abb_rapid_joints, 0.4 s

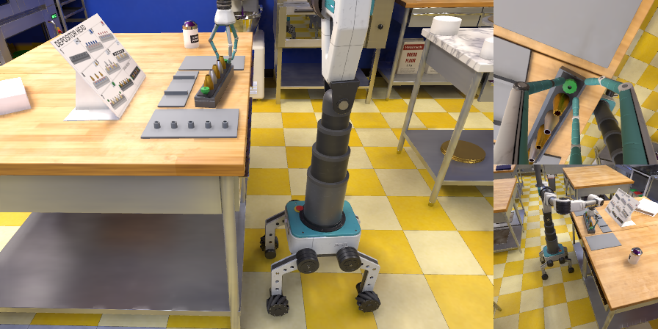R joints -16 104 11 114 -81 78 40, 389 -392 971, 0 0 -100, -97 23 0, 46, tips 0 -32 200, 24 14 199, -24 14 199. Torso joints 359. Base. Camera 353 1110 1438, -2 -83 -56, -100 4 -2
MoveAbsJ [-15.9,104.2,11.0,114.1,-80.7,78.0,40.1], vmax, fine, tool0;
g_MoveTo 45.8;
Set_thumb [0.0,-31.7,200.0];
Set_index [24.2,13.8,199.0];
Set_middle [-24.5,14.3,199.4];
Set_torso [359.4];
Set_base [0.0,0.0,0.0];

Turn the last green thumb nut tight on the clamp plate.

MoveAbsJ [-20.2,107.0,13.3,112.2,-78.8,75.5,34.4], vmax, fine, tool0;
g_MoveTo 16.1;
Set_thumb [0.0,-16.3,195.7];
Set_index [8.2,4.8,194.0];
Set_middle [-7.3,4.2,194.5];
